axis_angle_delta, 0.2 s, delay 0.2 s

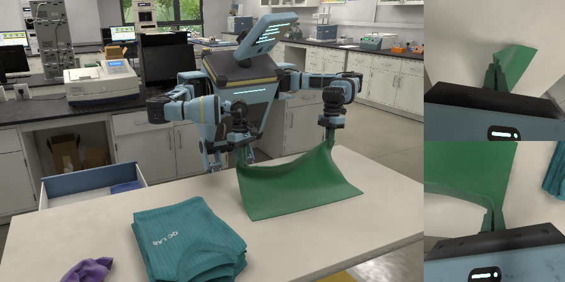R 496 -205 954, 14 1 -99, 35 -93 4, 3. L 493 213 954, 13 -9 -99, 99 3 13, 3. Base. Camera 1545 -747 1516, -86 34 -37, 38 93 -3

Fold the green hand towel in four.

right position: -7.4 -0.1 -3.7; rotation: 0.02 1.00 -0.01 7.3; gripper: 0.2
left position: -7.5 -0.1 -3.6; rotation: 0.01 0.99 -0.12 7.7; gripper: 0.2
base: 0.0 0.0 0.0
